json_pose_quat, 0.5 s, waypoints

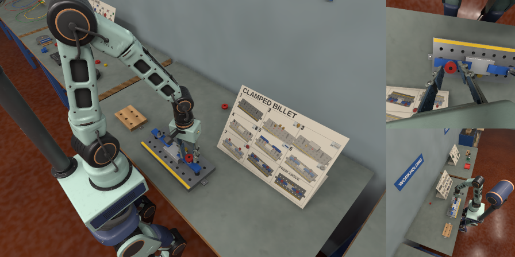R 298 -100 108, 0 0 -100, -37 93 0, 43. Base. Camera -43 -572 869, 43 54 -73, 73 -68 -7
{"arm": {"position": [0.298, -0.100, 0.108], "rotation": [0.000, 0.189, -0.982, 0.002], "gripper": 0.043}, "base": [0.000, 0.000, 0.000]}

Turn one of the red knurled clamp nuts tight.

{"arm": {"rotation": [0.000, 0.660, -0.751, 0.001]}}
